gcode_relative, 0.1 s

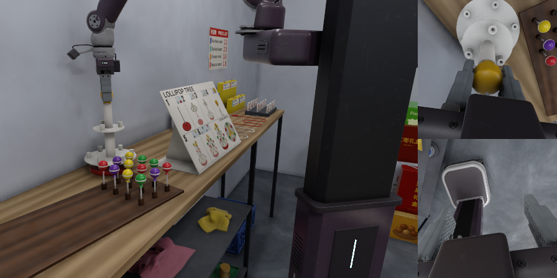R 329 -249 323, 0 0 -100, 0 -100 0, 94. L 263 612 246, 1 -1 -100, -99 -15 0, 36. Base. Camera -768 512 401, 93 -22 -28, -22 -98 3

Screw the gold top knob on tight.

T2 G91 G1 X0.0 Y0.0 Z0.0 A0.0 B0.0 C0.2 S45.8
